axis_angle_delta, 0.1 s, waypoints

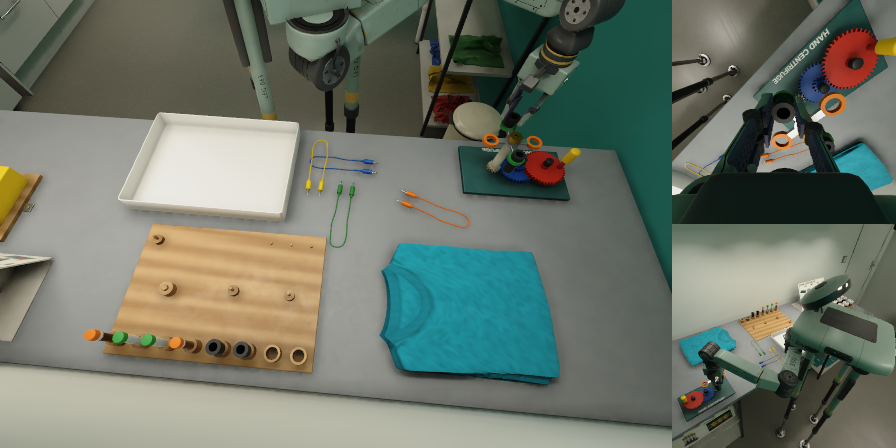R 481 416 167, 1 0 -100, 92 40 1, 28. Base. Camera 875 -183 720, -42 14 -90, 33 95 0

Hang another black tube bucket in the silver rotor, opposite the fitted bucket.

position: 0.0 0.0 -1.4; rotation: 0.31 0.81 -0.50 0.8; gripper: 0.0
base: 0.0 0.0 0.0
